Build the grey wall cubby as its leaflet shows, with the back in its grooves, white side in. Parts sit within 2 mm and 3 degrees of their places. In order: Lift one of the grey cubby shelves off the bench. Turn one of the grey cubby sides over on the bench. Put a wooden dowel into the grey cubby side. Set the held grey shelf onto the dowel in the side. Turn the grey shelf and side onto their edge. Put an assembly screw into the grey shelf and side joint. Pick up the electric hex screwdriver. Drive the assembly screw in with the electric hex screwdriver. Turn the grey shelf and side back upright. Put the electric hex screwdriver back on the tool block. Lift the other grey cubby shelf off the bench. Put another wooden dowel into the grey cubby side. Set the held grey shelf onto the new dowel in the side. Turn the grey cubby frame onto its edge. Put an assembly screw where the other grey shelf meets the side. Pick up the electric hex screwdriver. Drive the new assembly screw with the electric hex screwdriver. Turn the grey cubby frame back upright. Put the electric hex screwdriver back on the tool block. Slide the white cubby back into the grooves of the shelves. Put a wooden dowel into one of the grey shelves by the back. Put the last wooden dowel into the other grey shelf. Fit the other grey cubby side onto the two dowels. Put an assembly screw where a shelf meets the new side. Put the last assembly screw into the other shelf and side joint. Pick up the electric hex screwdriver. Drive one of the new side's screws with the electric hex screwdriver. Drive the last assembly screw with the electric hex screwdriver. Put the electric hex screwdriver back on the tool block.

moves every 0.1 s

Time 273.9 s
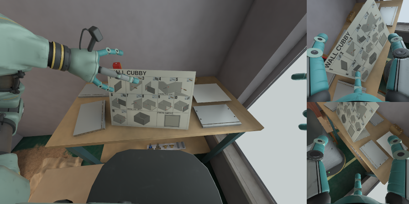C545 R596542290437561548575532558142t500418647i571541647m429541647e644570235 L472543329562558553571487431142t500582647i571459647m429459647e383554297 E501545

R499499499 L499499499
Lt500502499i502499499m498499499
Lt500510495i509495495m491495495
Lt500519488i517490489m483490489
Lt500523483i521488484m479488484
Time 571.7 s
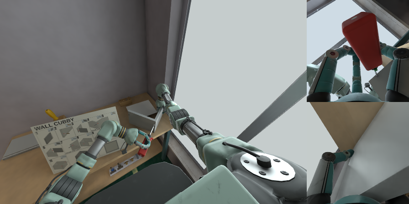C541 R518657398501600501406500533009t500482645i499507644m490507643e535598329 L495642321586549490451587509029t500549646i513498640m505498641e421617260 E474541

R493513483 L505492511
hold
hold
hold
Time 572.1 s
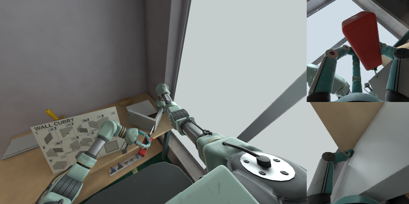C541 R518657398501600501406500533009t500482645i498507644m490507643e535598329 L495642321586550489451587509029t500548646i514498640m505498641e421617261 E474541

hold
hold
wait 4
R493513483 Lt500447476
L505492511
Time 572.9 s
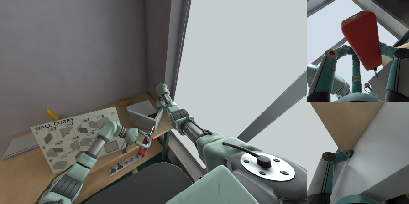C541 R518657398501600501406501533009t500482645i498507644m490507643e535598329 L495642321586550490451587510030t500548646i514498640m505498641e421617261 E474541

R492513482
L505492512
R492513482 Lm532524452
hold
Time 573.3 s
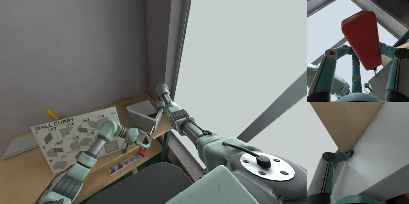C541 R518657398501600501406501533009t500482645i498507644m489507643e535598329 L495642321586550489450586510030t500548645i515498640m506498640e422616261 E474541

hold
R493513483
hold
Lm531524451
hold
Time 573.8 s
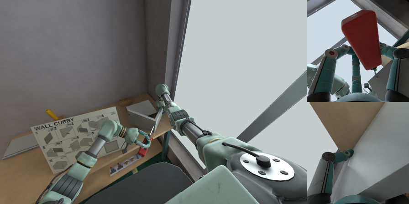C541 R518657397501600501406501533009t500482645i498507644m489507643e535598328 L495642322586551490450586509031t500548645i515498640m507498641e422616261 E474541

hold
hold
Ri465472446
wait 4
R493513484 L505491512
R493513483
L506491513
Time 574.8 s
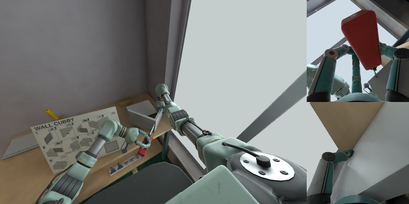C541 R517657397502600501406501533010t500482645i498507644m489507643e535598328 L495642322585551490450586510031t500548645i515498640m507498641e422616261 E474541

R493514482
L506492513
R493514483
hold
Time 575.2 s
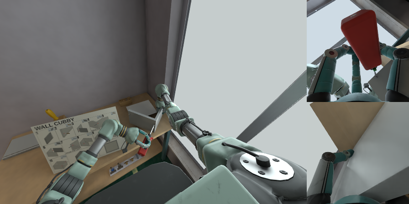C541 R517657397502600501406501533010t500482645i498507644m489507643e535599328 L495642322585551490450586510031t500548645i516498640m507498641e422616262 E474541

hold
hold
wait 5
R495514486 L504492509
R496514488 L503493506504500500500
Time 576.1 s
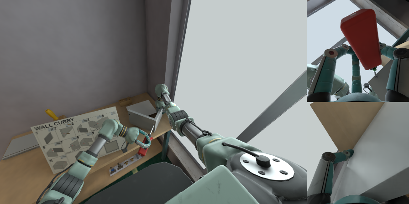C541 R517657397502600500406502533009t500482645i498507644m489507643e535599328 L495642322585551490450586510032t500548645i516498640m507498641e422616262 E474541

R497515491 L500494502503500500500
R498515494 L498496497502500500500
R499515496 L495497491501501501500
R501514498 L492499484
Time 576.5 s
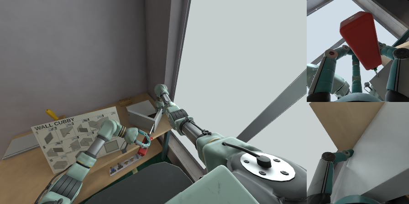C541 R516658398503600501406503533009t500481645i499506644m490507643e534598329 L494641322586550491451586509029t500548645i514497640m505497641e421616262 E474541

L490500479
L489501475500501502500m533525449
R503514496 L493498484i460519461
L497498491
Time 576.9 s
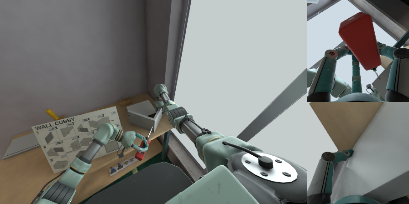C541 R517658398505600500406504533008t500481645i499506644m490506643e533595331 L491642316585551490449586510029t500547645i514496641m505496642e417618257 E474541

hold
hold
hold
hold
R502510494500500501500 L503501498497499501500
